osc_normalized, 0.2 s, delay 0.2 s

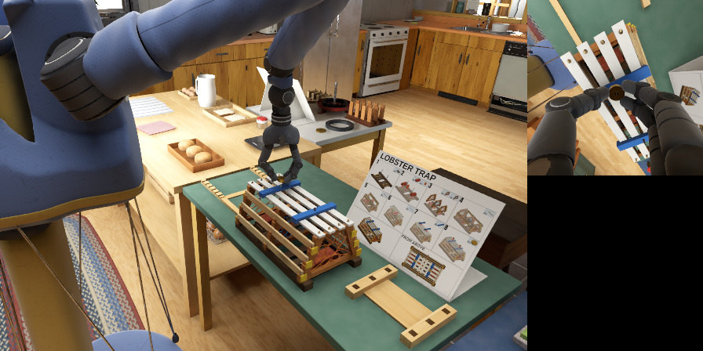R 597 -95 996, 3 0 -100, 94 -34 2, 18, tips 0 -21 176, 15 19 178, -15 19 178. Camera 96 -1127 1575, 35 82 -45, 92 -39 1

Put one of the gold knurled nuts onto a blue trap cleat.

[-0.007, 0.004, -0.032, -0.013, -0.007, 0.001, 0.96, 0.000, 0.000, 0.000, 0.000, 0.000, 0.000, 0.000, 0.000, 0.000]
